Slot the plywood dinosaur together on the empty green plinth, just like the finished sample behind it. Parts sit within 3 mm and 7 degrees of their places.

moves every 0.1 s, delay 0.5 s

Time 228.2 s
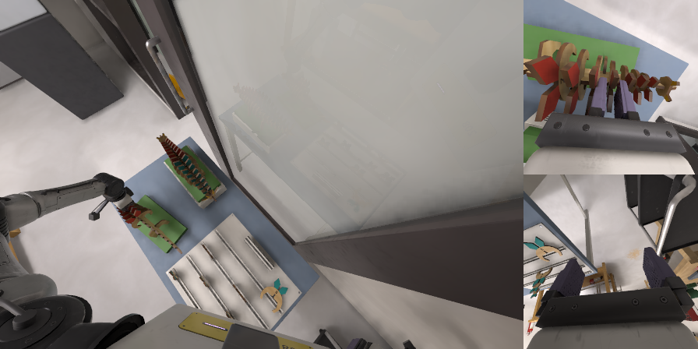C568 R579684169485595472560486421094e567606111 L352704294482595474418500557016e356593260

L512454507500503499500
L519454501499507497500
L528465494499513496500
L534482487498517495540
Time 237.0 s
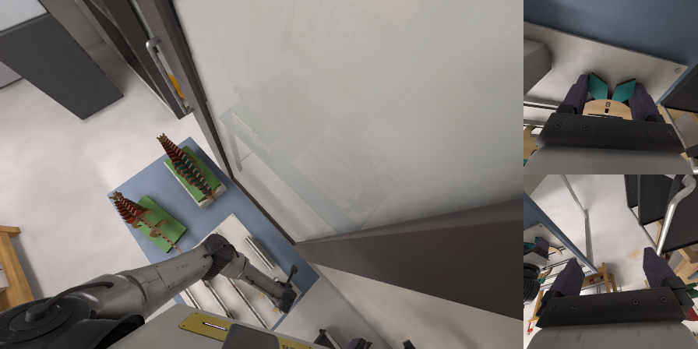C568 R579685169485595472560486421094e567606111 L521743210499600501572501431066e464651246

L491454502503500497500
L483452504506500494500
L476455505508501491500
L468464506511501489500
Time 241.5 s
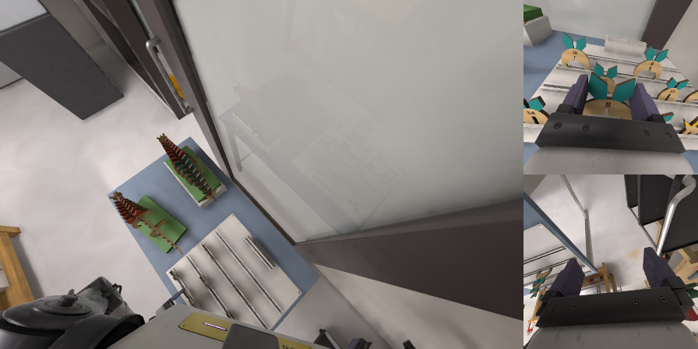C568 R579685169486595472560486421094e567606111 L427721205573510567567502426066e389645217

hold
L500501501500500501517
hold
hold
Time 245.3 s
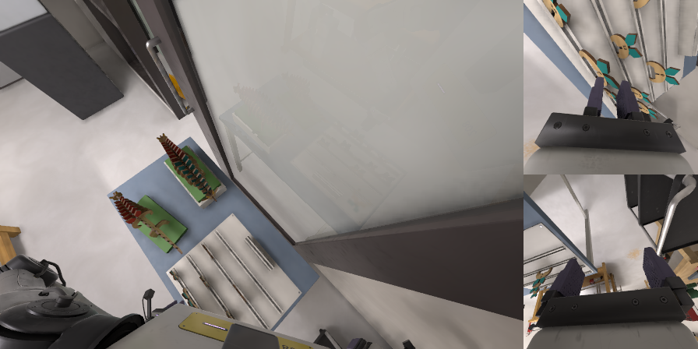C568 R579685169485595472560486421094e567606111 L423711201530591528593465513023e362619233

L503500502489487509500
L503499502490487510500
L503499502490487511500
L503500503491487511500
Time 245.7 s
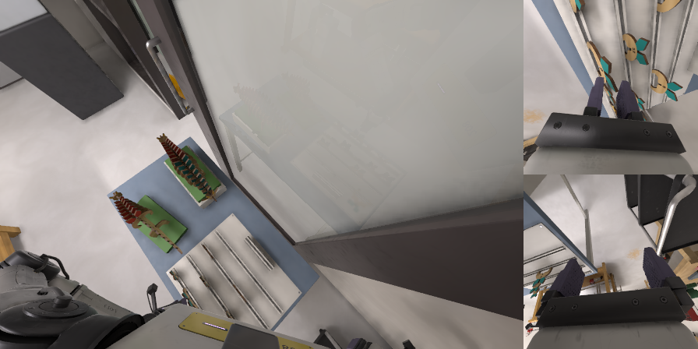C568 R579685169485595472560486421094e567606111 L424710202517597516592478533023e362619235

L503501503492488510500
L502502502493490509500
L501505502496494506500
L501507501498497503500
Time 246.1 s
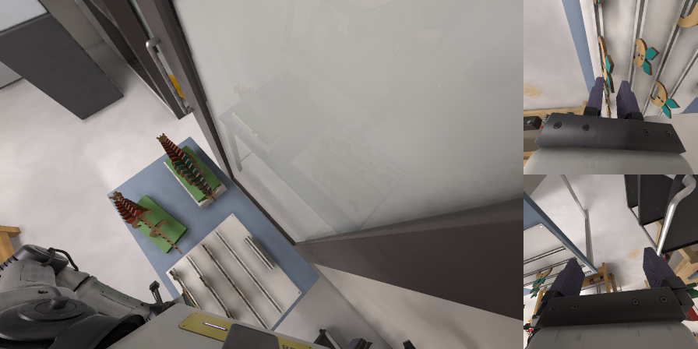C568 R579685169485595472560486421094e567606111 L426710203500600500584500554023e365622239

L500505500
hold
hold
hold
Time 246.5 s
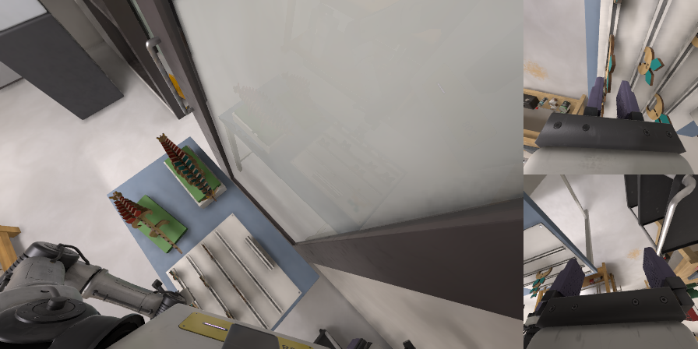C568 R579685169486595472560486421094e567606111 L427710205488599489574516565023e368625241

L499505499
L498511497
L497520496
L496526495
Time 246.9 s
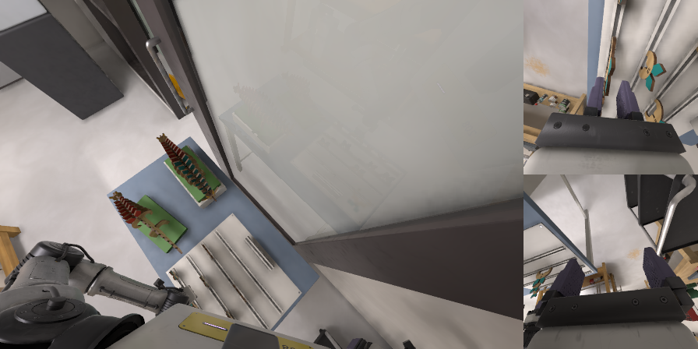C568 R579685169485595472560486421094e567606111 L427712205486598487572520567023e369626241

L496523496
L497515498
L499507499
hold
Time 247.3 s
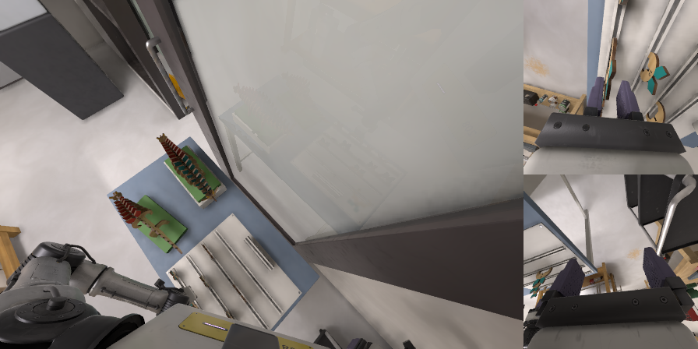C568 R579685169485595472560486421094e567606111 L426717204486598487572520567023e370628240

hold
L500500500500500500476
hold
hold
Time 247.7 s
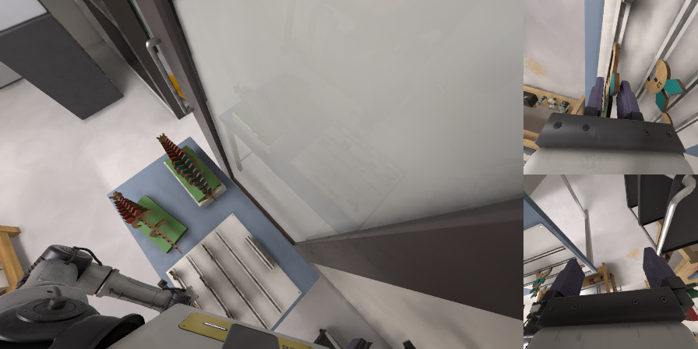C568 R579685169485595472560486421094e567606111 L425724203486598487572520567023e372630239

hold
hold
hold
hold
hold
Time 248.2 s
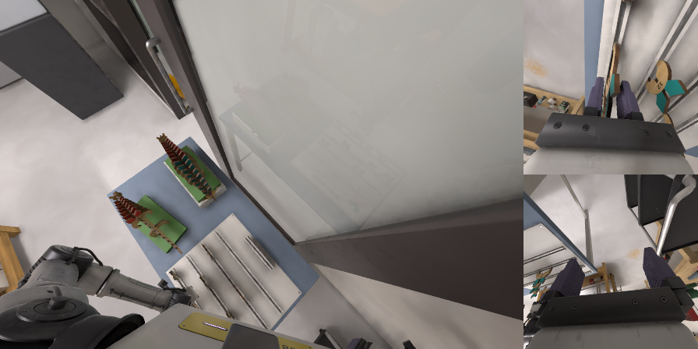C568 R579685169485595472560486421094e567606111 L425724203486598487572520567018e372630239

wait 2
L500494501
L501488502
L501479504
L501470505501498500500
L496461511502494501500
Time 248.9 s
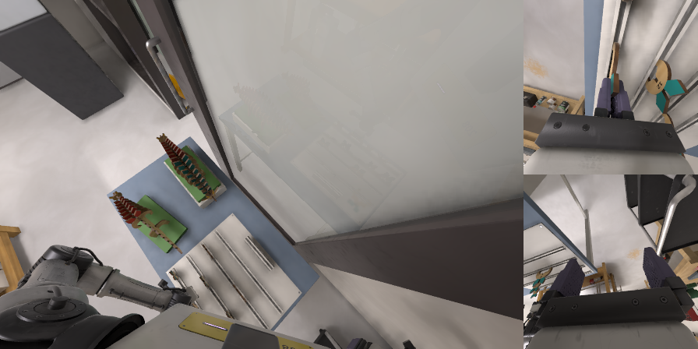C568 R579685169485595472560486421094e567606111 L425724203486598487572519567005e372630239

L491456518502490501500e478470510
L487460525503486500500
L483467528504483500500
L481474527504481501500
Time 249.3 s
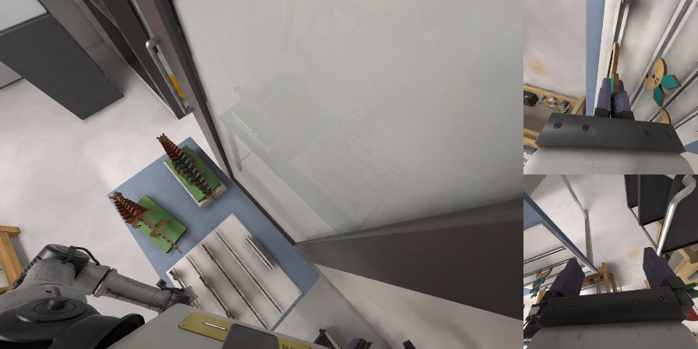C568 R579685169485595472560486421094e567606111 L425717204486598487572519567005e369627240

L481480528504481501500
L481484528503482501500
L480487528503482500500
L480489527503482500500
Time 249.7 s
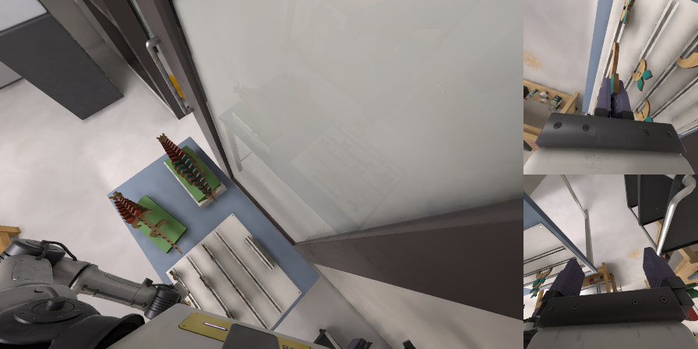C568 R579685170485595472560486421094e567606111 L421700212487598488560517578005e359613243

L480491527504482500500
L480492527504482500500
L479493527503482500500
L479493527503482500500
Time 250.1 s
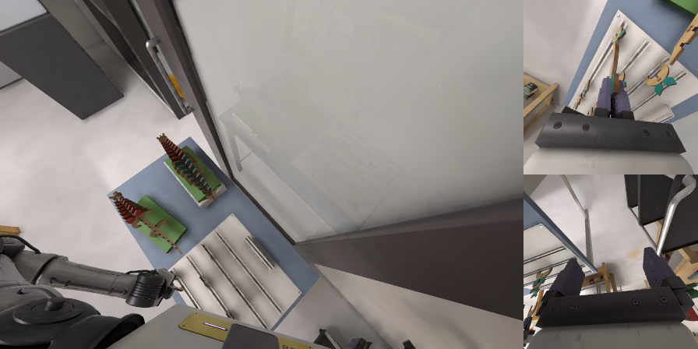C568 R579685169485595472560486421094e567606111 L413692223489599490536514592005e352598245

L480494526503482500500
L480494526503482500500
L480494527502482499500
L480493527502481499500
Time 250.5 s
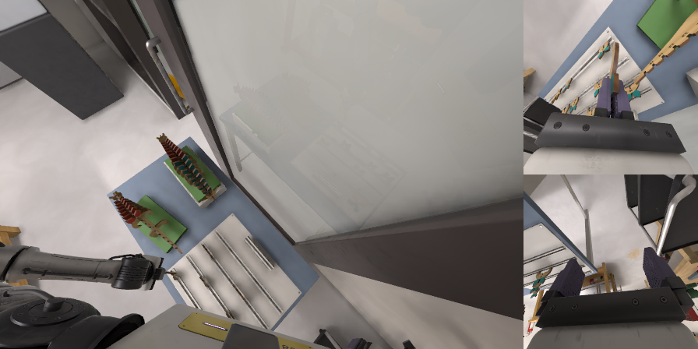C568 R579685169485595472560486421094e567606111 L405688235491599492510508599005e349585246

L480493527503481500500
L480494527503482500500
L479495526502482499500
L479495526502482499500
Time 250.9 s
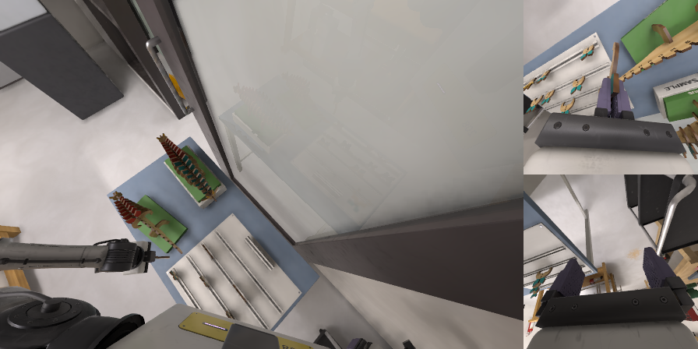C568 R579685169485595472560486421094e567606111 L396686246493600494483504598005e347575246

L480495527502482499500
L480496527502482499500
L480497527502482499500
L480498527502482499500
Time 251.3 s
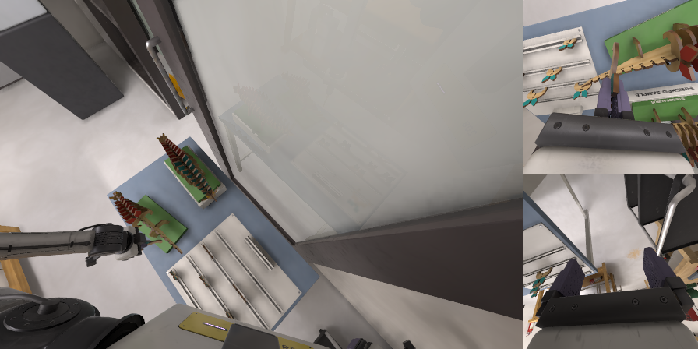C568 R579685169485595472560486421094e567606111 L387683258496600496457501590005e346568246

L481502525502483499500
L485512519501487499500
L491521512501492500500
L497521505500496500500
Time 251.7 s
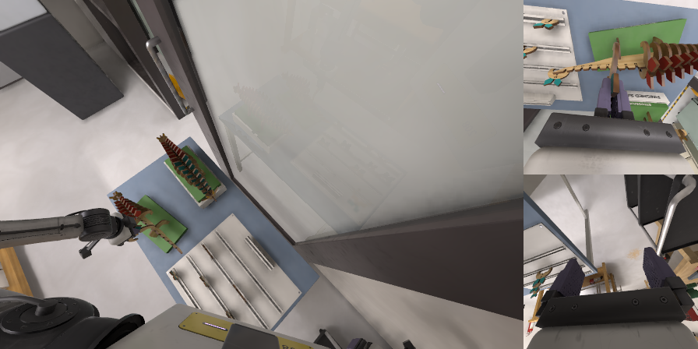C568 R579685169485595472560486421094e567606111 L379681269498600498435500576005e346564245

L499515501
L499507499
L500502499
hold
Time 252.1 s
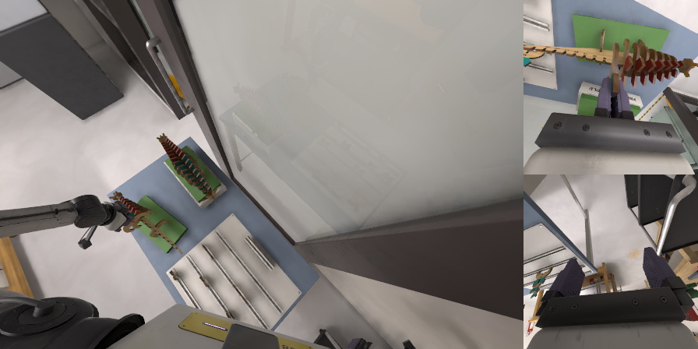C568 R579685169485595472560486421094e567606111 L372684278500600500420500559005e346568247

hold
L500508500500500500508
L501515500
L501516500
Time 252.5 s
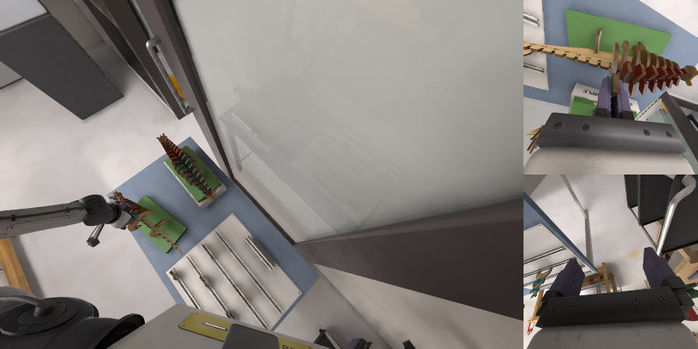C568 R579685169485595472560486421094e567606111 L371689279500600500418500558005e347572247

L500512500
L499510500
L501509500
L500509500
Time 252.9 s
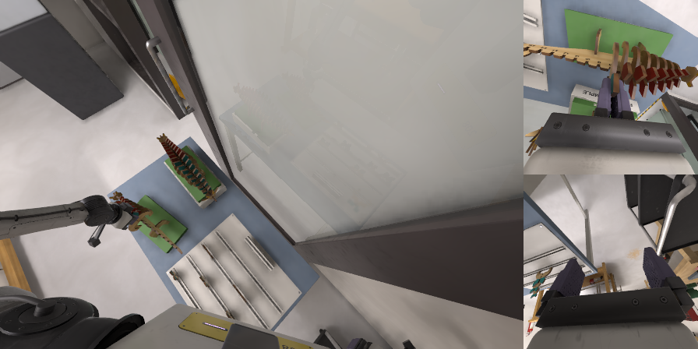C568 R579685169485595472560486421094e567606111 L371693279500600500418500558005e347575248

L500509500
L500509500
L500508500
hold
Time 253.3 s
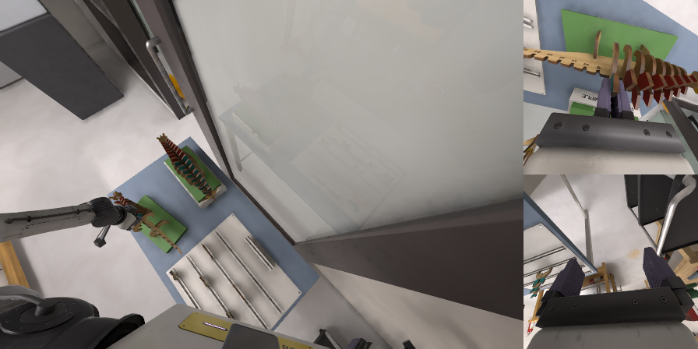C568 R579685169486595472560486421094e567606111 L371697279500600500418500558006e348579249

hold
L500501500
hold
hold
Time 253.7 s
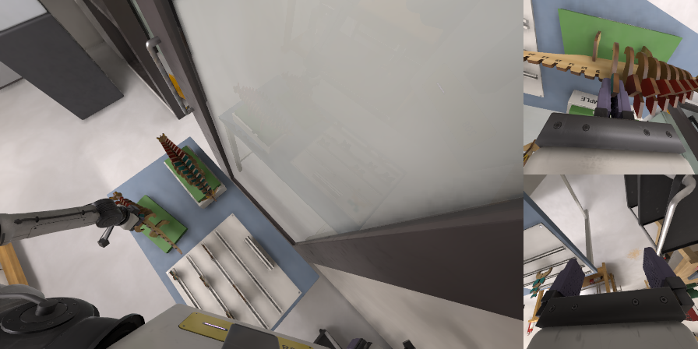C568 R579685169485595472560486421094e567606111 L371701279500600500418500558006e349582249

hold
hold
hold
hold
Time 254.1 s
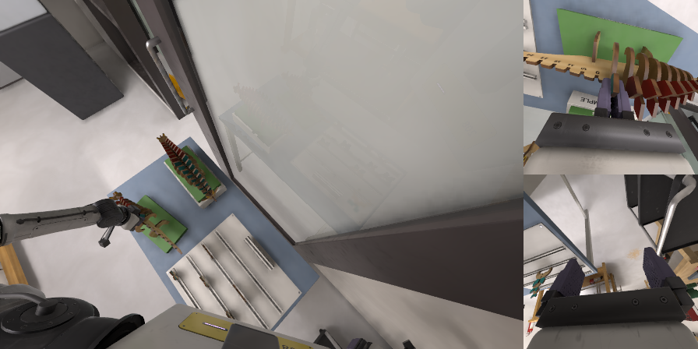C568 R579685169485595472560486421094e567606111 L371701279500600500418500558006e349582249

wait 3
L500501500500500500510
L500501500500500500507
hold
hold
L501498500
L501492499
L500484499
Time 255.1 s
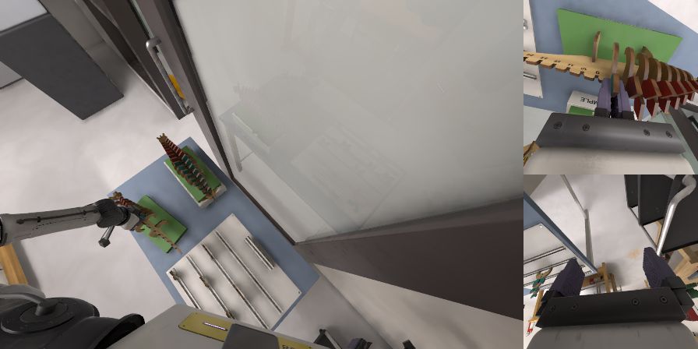C568 R579685169485595472560486421094e567606111 L371701279500600500418500558006e349582249

L499473500
L504463498500502500500
L512456492500505500500
L523462485499510501500
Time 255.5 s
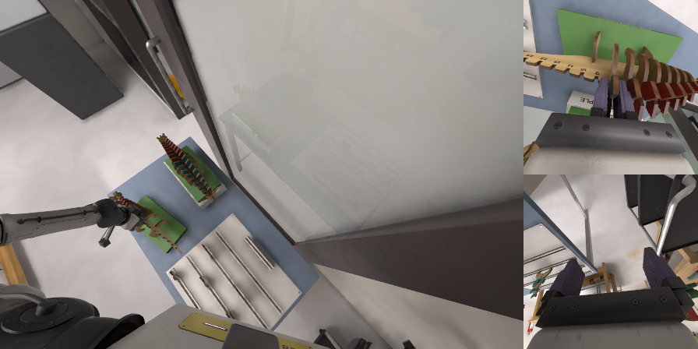C568 R579685169485595472560486421094e567606111 L371701279500600500418500558013e349581249

L533479479498515501500
L541496475498519501511
L543507472498520501500
L542512473498520501500
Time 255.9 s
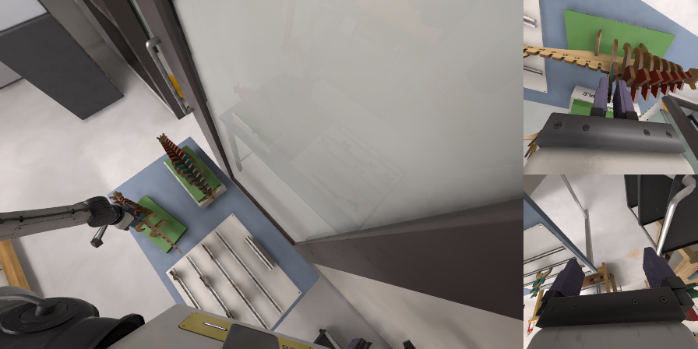C568 R579685169485595472560486421094e567606111 L372690279500600500419500559013e347573248

L542514473498519501500
L542514474498519501500
L542513473497519500500e510539508
L542513473497520500500
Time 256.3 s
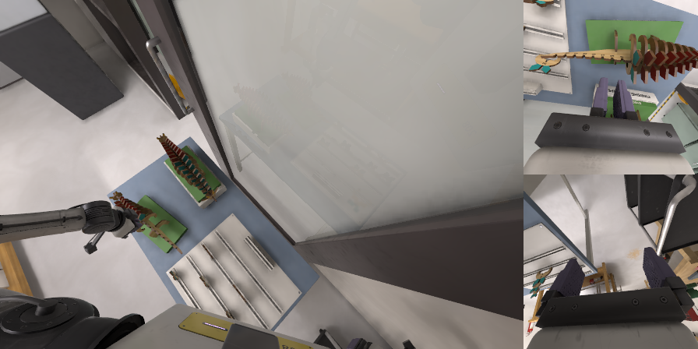C568 R579685169485595472560486421094e567606111 L387681269498600498435500576013e346569247

L541513475498520501500
L541514473497519501500
L541514474497519500500
L541514474497519500500
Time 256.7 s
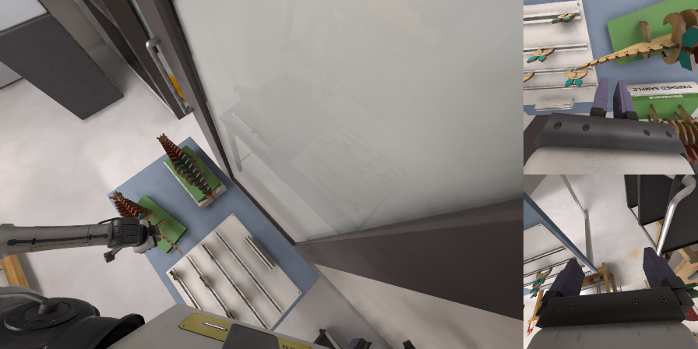C568 R579685169486595472560486421094e567606111 L402686259495600497456501590016e348581248

L541514473497519500500
L542513473497519500500
L541513474497519500500
L541513474496519500500e539540504
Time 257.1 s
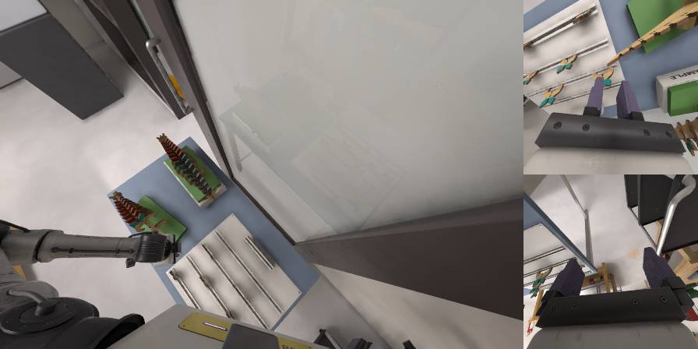C568 R579685169486595472560486421094e567606111 L422692246493600494487505599024e357604251

L541514474496519500500e542538504
L542514475497519500500e544535502
L542514474497519499500
L542514473496519499500
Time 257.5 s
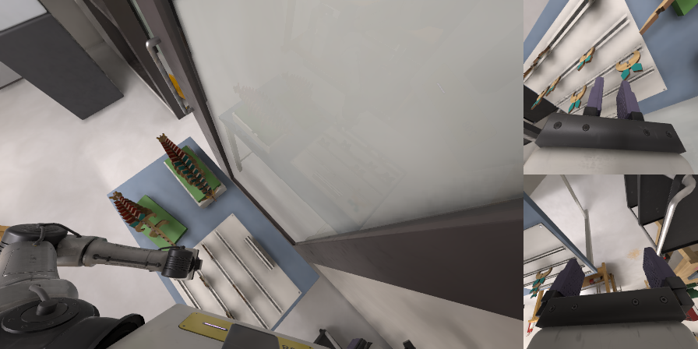C568 R579685169486595472560486421094e567606111 L437697236491599492512509599024e367619252

L541514473496519499500
L539514475496518499500
L535513478496517499500
L527512484497513500500
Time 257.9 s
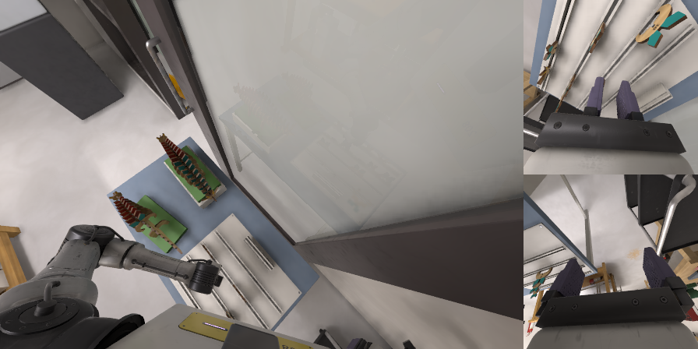C568 R579685169486595472560486421094e567606111 L455703225489599490539514591024e384636253

L515511490498507500500
L506508496
L501504499
hold
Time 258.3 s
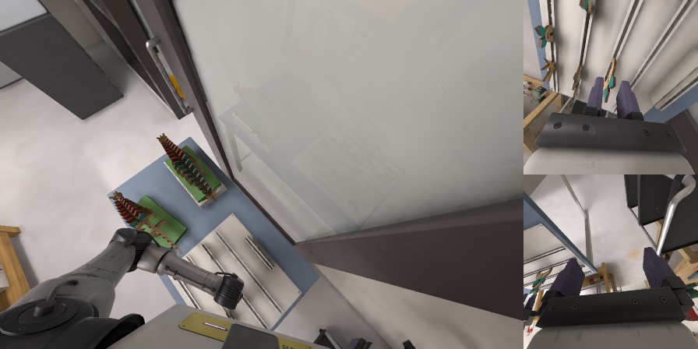C568 R579685169486595472560486421094e567606111 L474710213487598488565518574024e409649250

hold
hold
L499505499
L498511498500501500500
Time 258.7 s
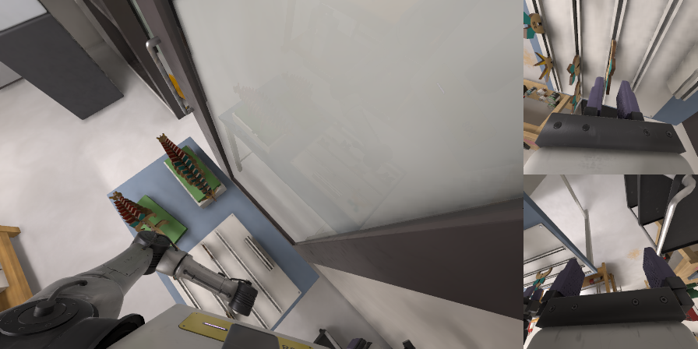C568 R579685169485595472560486421094e567606111 L480714209485598487572520567024e414651249

L496519496
L496524496
L496522496
L498515498
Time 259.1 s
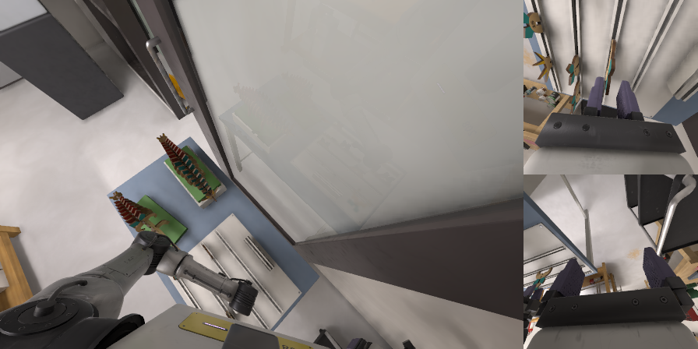C568 R579685169485595472560486421094e567606111 L480715209486598487571520567024e414651249

L499507499
hold
hold
L500500500500500500476
